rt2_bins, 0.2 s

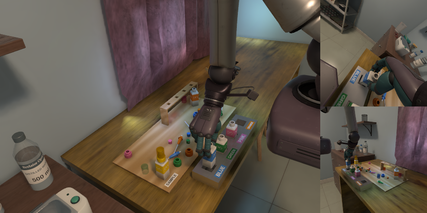R 304 108 110, -2 0 -100, 0 100 0, 27, tips 14 25 124, 24 67 125, 6 68 125, -10 43 56, -22 42 51. Base. Camera 61 619 635, 53 -65 -54, -81 -58 -9

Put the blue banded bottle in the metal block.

0 128 128 121 128 132 127 221 128 128 128 128 128 128 128 128 128 128 128 128 128 128 128 128 128 128
